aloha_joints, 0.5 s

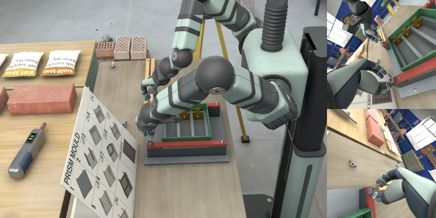R joints 139 -8 45 115 62 -13 62, 453 -94 104, 0 0 -100, 70 -72 0, 23, tips 13 21 105, 20 57 105, 5 57 105, -8 33 55. L joints 143 25 15 117 -8 -17 -71, 451 113 106, 0 -1 -100, -35 93 -1, 21, tips 13 -23 104, 20 -57 105, 5 -56 105, -8 -34 55. Torso joints 721. Base. Camera 346 1166 1065, 4 -78 -63, -100 -1 -5
[2.495, 0.429, 0.268, 2.050, -0.132, -0.290, -1.245, 0.26, 0.013, -0.023, 0.104, 0.020, -0.057, 0.105, 0.005, -0.056, 0.105, -0.008, -0.034, 0.055, 2.431, -0.146, 0.792, 2.005, 1.086, -0.224, 1.076, 0.28, 0.013, 0.021, 0.105, 0.020, 0.057, 0.105, 0.005, 0.057, 0.105, -0.008, 0.033, 0.055, 0.721, 0.000, 0.000, 0.000]

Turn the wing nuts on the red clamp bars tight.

[2.581, 0.311, 0.355, 2.259, 0.135, 0.191, -0.532, 0.27, 0.013, -0.022, 0.104, 0.020, -0.057, 0.106, 0.005, -0.056, 0.105, -0.008, -0.034, 0.056, 2.490, 0.098, 0.710, 2.229, 0.798, 0.193, 0.454, 0.28, 0.013, 0.021, 0.105, 0.020, 0.057, 0.105, 0.006, 0.056, 0.105, -0.008, 0.033, 0.055, 0.721, 0.000, 0.000, 0.000]
